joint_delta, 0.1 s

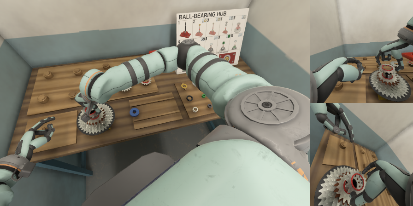R joints 68 39 -70 117 65 -88 92, 432 -7 117, -3 2 -100, 89 45 -2, 37, tips 12 6 99, 12 73 99, 5 37 53. L joints 0 23 -13 137 50 -72 66, 388 110 137, 17 -68 -71, -98 -5 -19, 0, tips 28 -65 80, 24 -92 101, 4 -34 54. Torso joints 281. Base. Camera 94 -43 577, 41 -34 -84, -58 -81 5

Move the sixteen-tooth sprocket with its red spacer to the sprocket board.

R512481509432507536446485t500507500i501492499m500500500 Lt500500500m500500500 B500500500
